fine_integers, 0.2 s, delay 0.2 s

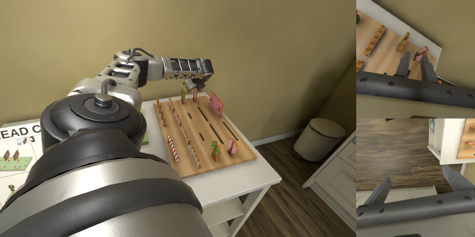R 401 46 348, 0 0 -100, 0 100 0, 110. L 456 698 138, 17 67 -72, 96 6 28, 24. Base. Head 64 39. Camera 77 77 519, 34 70 -63, 90 -44 0
40114,4574,34758,9,31414,1,11000,45600,69834,13774,-17014,-20196,-9595,2425,0,0,0,11182,6790

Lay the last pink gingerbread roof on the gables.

40119,4566,34749,12,31414,8,11000,50361,60687,14917,-19155,-19222,-7477,2425,-7,0,0,11179,6790
